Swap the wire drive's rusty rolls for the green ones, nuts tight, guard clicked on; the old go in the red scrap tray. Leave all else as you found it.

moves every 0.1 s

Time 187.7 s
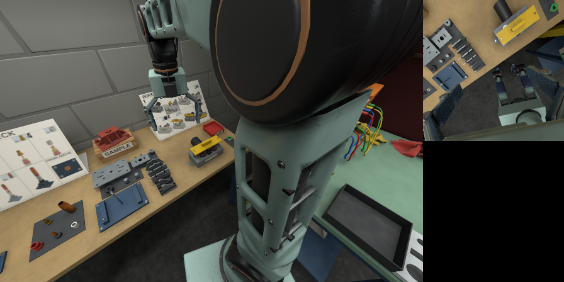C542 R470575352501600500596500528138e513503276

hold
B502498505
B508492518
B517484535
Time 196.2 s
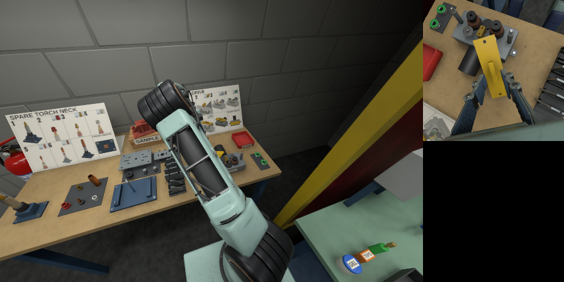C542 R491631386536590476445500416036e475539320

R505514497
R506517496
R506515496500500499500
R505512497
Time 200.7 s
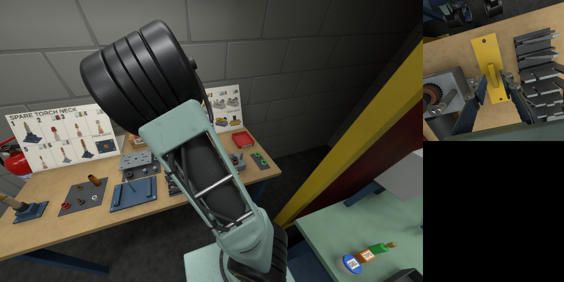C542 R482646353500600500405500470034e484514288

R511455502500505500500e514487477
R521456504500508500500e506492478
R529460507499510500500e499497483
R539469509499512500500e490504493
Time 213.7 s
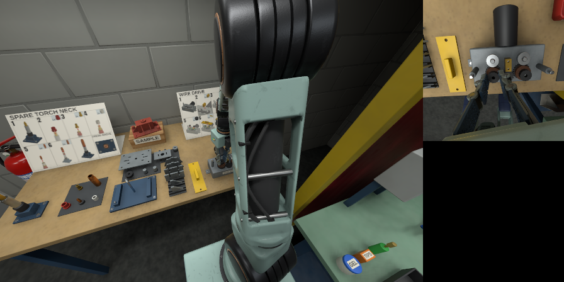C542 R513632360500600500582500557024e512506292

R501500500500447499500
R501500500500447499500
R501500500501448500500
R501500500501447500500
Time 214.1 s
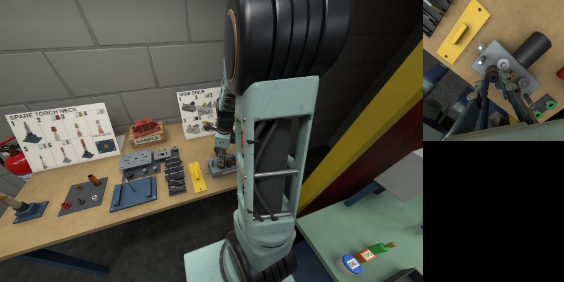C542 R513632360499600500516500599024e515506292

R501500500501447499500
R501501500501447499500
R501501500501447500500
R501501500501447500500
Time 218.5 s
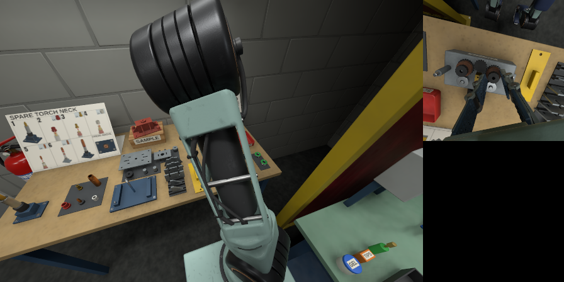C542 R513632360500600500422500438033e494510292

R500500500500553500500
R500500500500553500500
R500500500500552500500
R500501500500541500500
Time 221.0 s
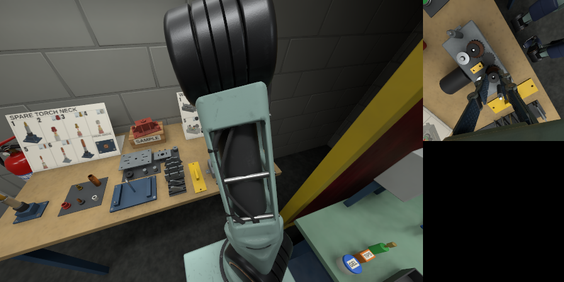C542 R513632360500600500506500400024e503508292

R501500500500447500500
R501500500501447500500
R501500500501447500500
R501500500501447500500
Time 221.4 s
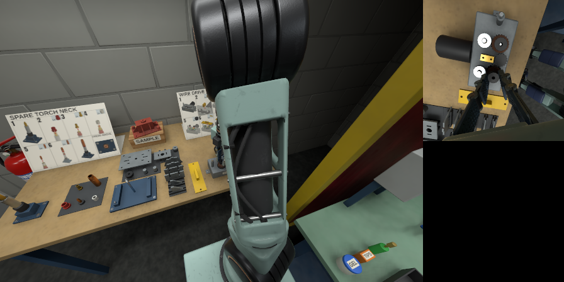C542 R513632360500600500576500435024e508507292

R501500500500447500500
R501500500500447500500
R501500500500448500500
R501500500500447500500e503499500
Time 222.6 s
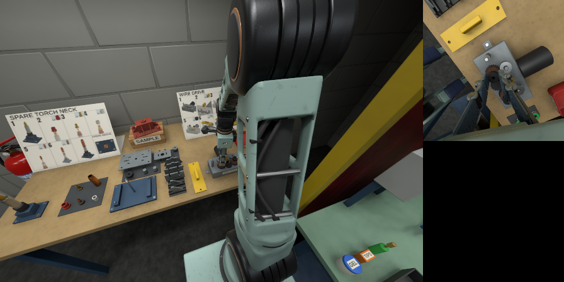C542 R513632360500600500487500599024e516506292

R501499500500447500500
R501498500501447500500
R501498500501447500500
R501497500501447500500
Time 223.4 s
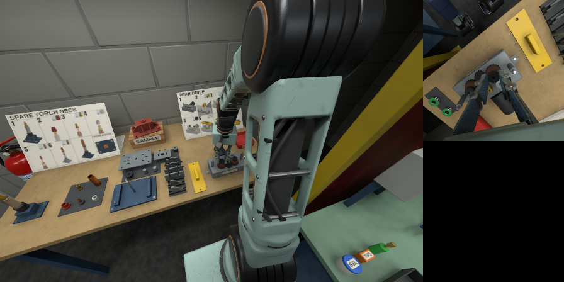C542 R513631360499600500400499506024e520506292

hold
R501496499500508499500
R501491499500516500500
R502488496500525500500
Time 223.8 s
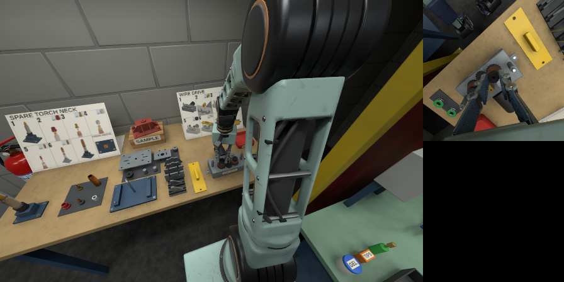C542 R514629360500600500401500516024e520505291

R502489494500535500500
R502492492500544500500
R503495490499551500500
R504500489499553500500
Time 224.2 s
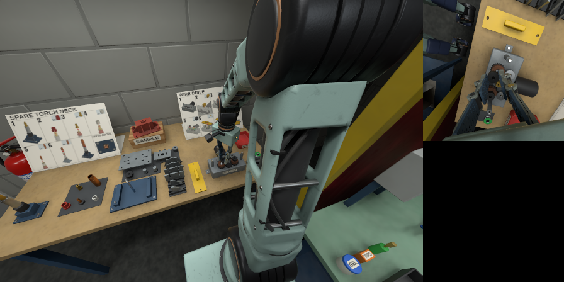C542 R515625356500600500431500572024e520504285

R504504488499553500500
R504507488500554500500
R504509488500554500500
R504513488500554500500
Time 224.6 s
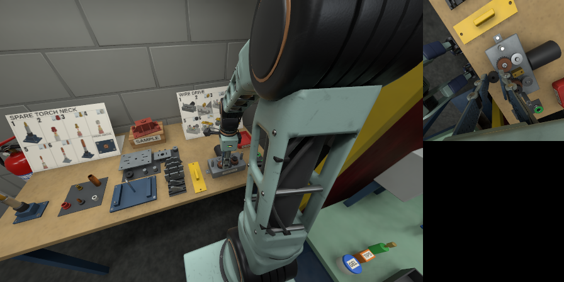C542 R516628351500600500504500600024e520503283

R504517489500554501500
R504522489500553501500
R504526489499553500500
R503531492499549500500e488505519
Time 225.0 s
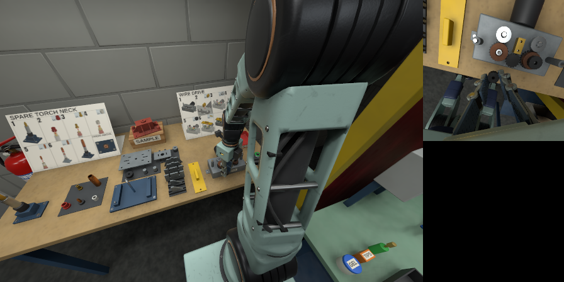C542 R518638346500600500575500566024e519504286

R501533495500541500500
R501527497501524500500
R501519498500510500500
R500508500500503500500
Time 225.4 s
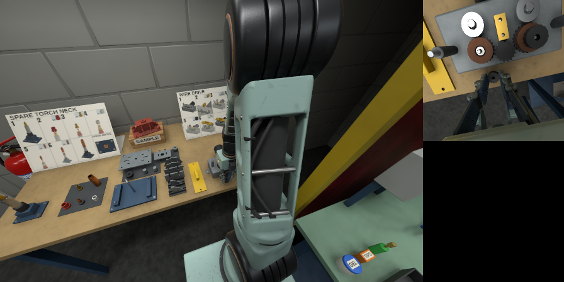C542 R519649344500600500595500531024e514507295

hold
hold
hold
R500501500500500500518
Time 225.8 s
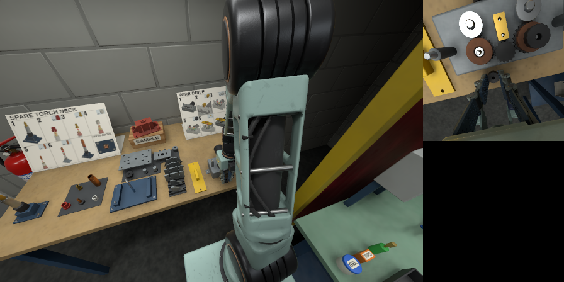C542 R519650345500600500595500530024e514507295

hold
hold
hold
hold
hold
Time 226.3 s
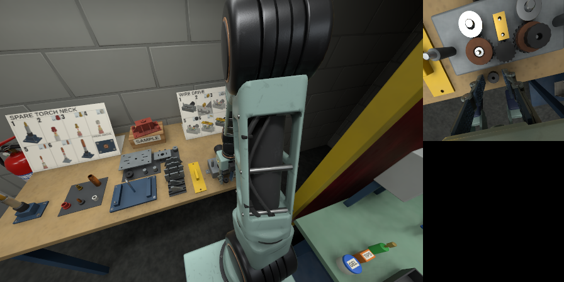C542 R519650345500600500595500530043e514507296

R500493500
R500482501
R498470506
R495462514500499500500
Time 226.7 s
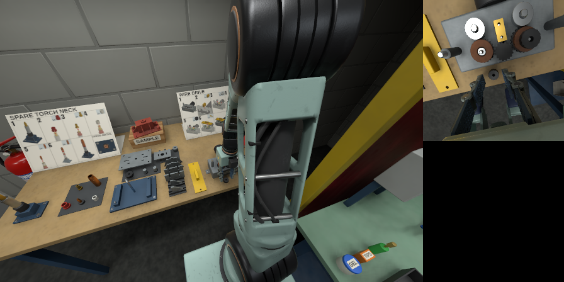C542 R518645345500600500595500530043e516505290

R493464520500498500500
R491475524500498500500
R492489523
R494503517500499500500
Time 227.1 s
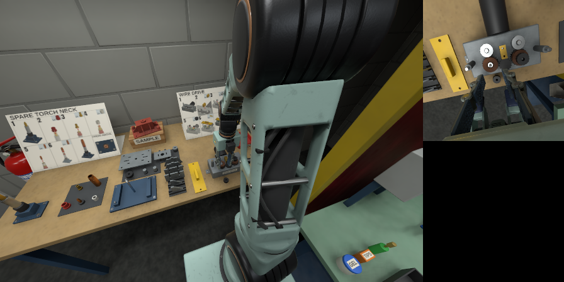C542 R515631355500600500595500532043e516505288

R497511510500499500500
R498513505
R499510502
R500505500
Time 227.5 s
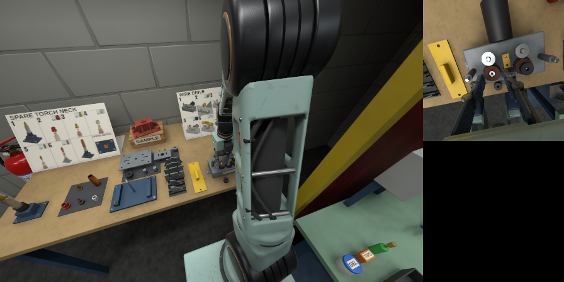C542 R514636358500600500594500533043e514507293

hold
hold
R500500500500500500460
R500500500500500500460
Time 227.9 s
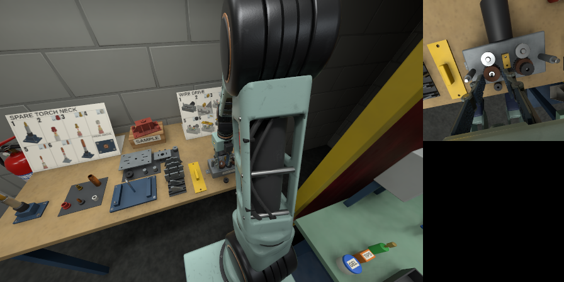C542 R514636358500600500594500533042e514507293

R500500500500500500460
R501500500500500500463
hold
hold
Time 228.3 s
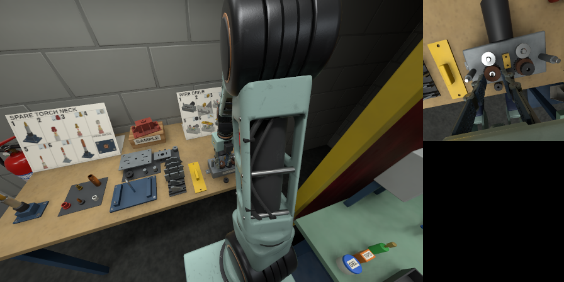C542 R514636358500600500594500533036e514506293

R501499500
R501494500
R501487500
R501481500
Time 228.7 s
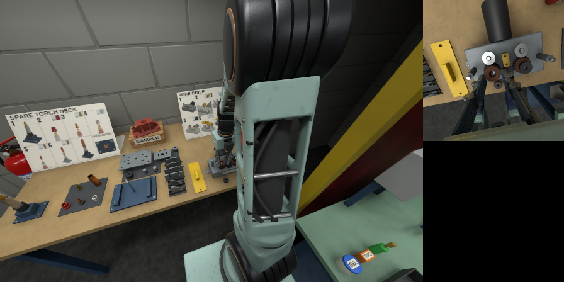C542 R514633358500600500594500533036e514506292

R501479501
R504483508
R508489516
R515495528
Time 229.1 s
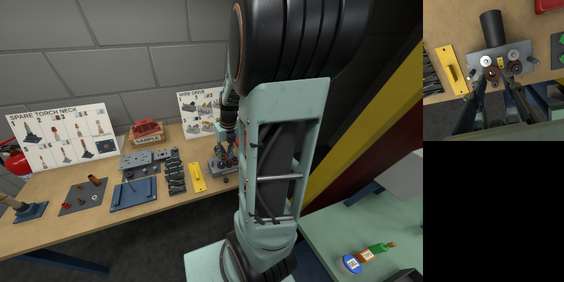C542 R517626363500600500594500533036e516505290

R520499537500501500500
R524502543
R524505544
R524506544
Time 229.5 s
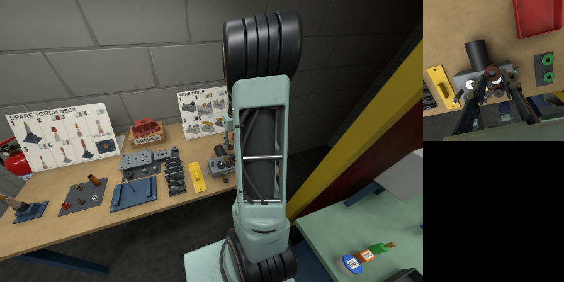C542 R527628381500600499595501532036e515511305

R524507544501501500500
R524507544
R524508544
R524509544
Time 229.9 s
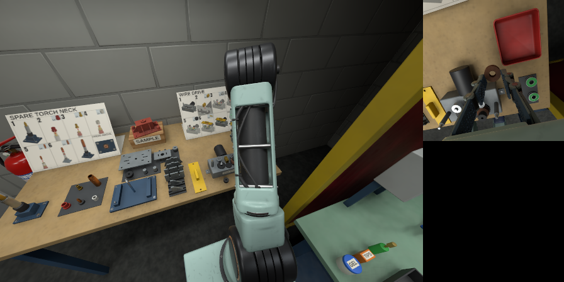C542 R538631400499600499595501531036e518522322

R524510544501501499500
R523511542
R521511539502501500500
R517511531
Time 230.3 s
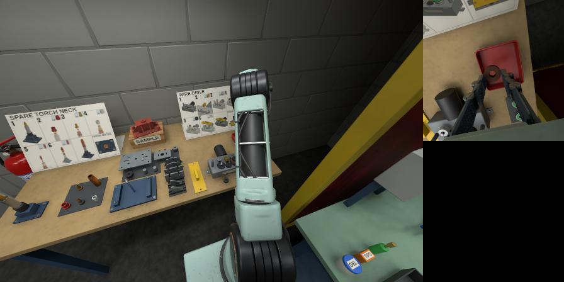C542 R548636418500600499595500530036e524537336

R512510522
R505506511
R501501503
hold
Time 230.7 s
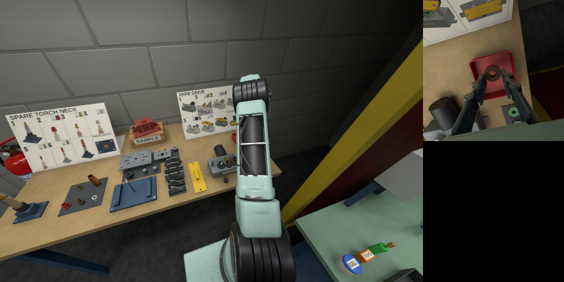C542 R550638422500600500595500530036e526543341

hold
R501507500
R502515500
R502521500
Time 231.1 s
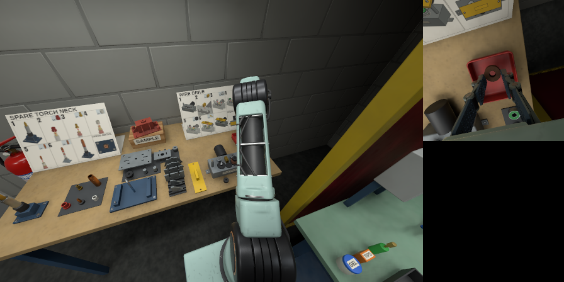C542 R551642422500600500595500530036e527544341

R501522500
R500518500
R500512500
R500506500
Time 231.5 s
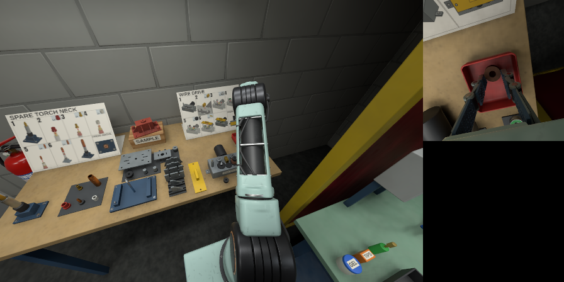C542 R551649422500600500595500530036e527547343

hold
hold
R500500500500501500516
hold
hold
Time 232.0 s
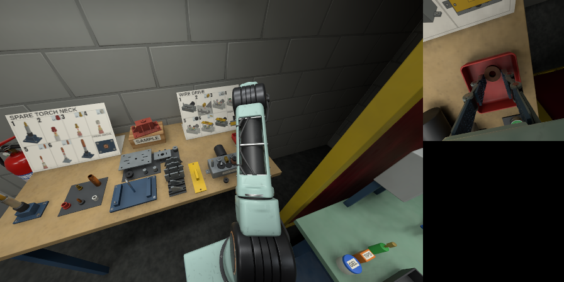C542 R551650422500600500596500529043e527548343

hold
R500498499
R501490498
R502481495e497489494
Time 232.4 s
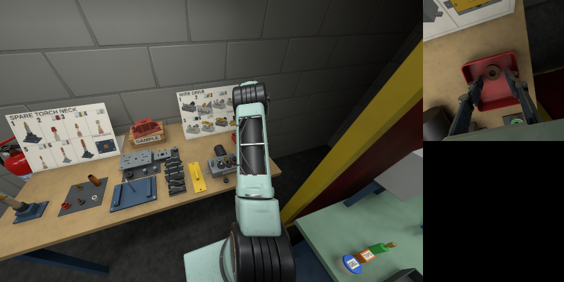C542 R551648422500600500596500529052e527546343

R506477487e497482489
R511477479
R517482469
R521488463499499500500
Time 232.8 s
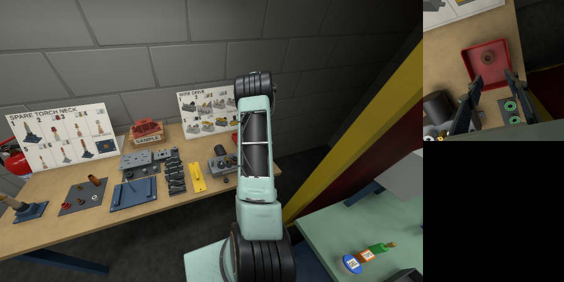C542 R554639415500600501596500529052e527536336

R522495459
R523500458
R522505460
R521509462
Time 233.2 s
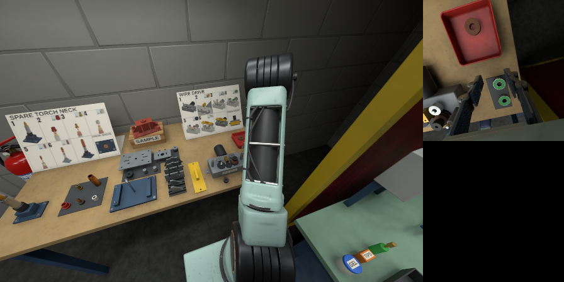C542 R565638395500600500595500530052e530525326

R515511472
R510510481
R504506491
hold
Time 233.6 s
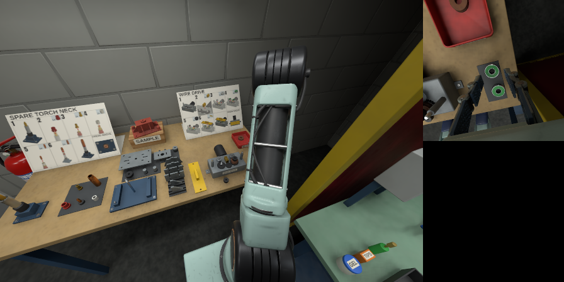C542 R569642386500600500595500530052e532523323

hold
hold
R499508499
R498516498
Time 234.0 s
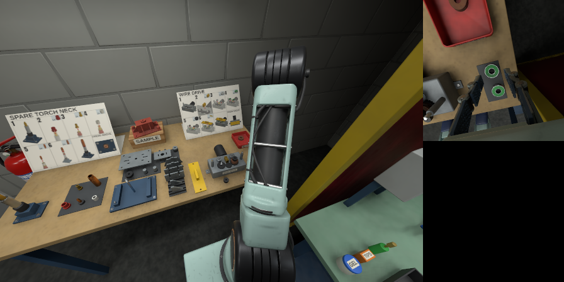C542 R569643385500600500595500530052e532523323

R499518498
R500514499
R500508500
hold
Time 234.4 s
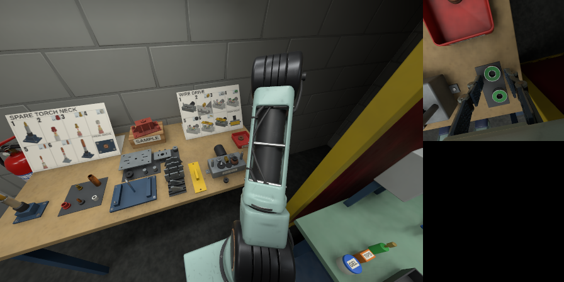C542 R569649385500600499595500530052e533526325

hold
hold
R500500500500500500460
R500500500500500500460
R500500500500500500460
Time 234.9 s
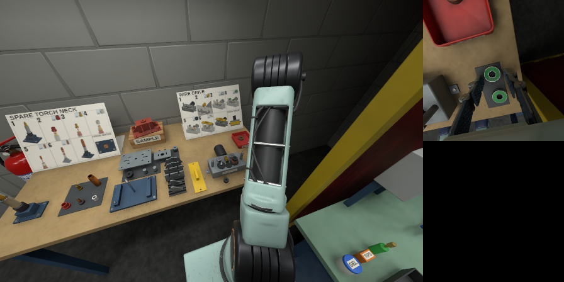C542 R569649385500600500595500530044e533526326

R500500500500500500460
R499500500500500500465
hold
R500500500
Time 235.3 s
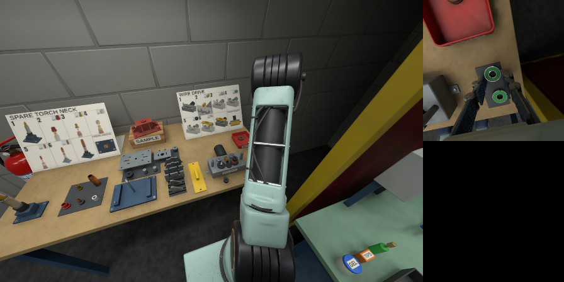C542 R569649385500600500595500530035e533526325

hold
R500494499
R499483499
R495469498
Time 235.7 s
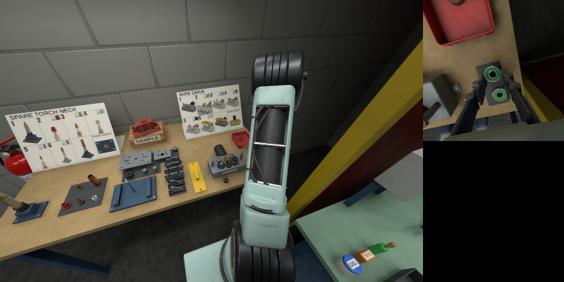C542 R569646385500600500595500530035e532524324

R489459495
R481457490500499500500
R472461485
R464469482
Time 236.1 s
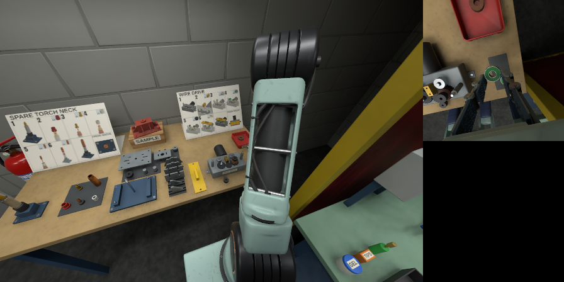C542 R561629381500600501595500531035e527515312

R459478480
R456486478499499500500
R455493477
R453498477
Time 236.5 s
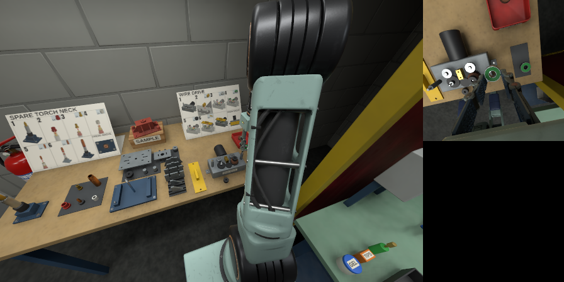C542 R542622372501600501595499532035e521508298

R454503477499499501500
R454507477
R456510478
R462512481
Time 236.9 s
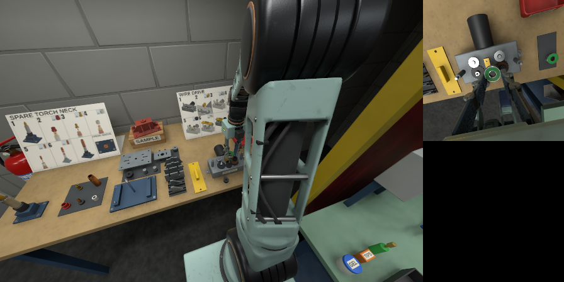C542 R522624362501600500595499533035e518505289

R472513486500499501500
R484509493
R494504497
hold
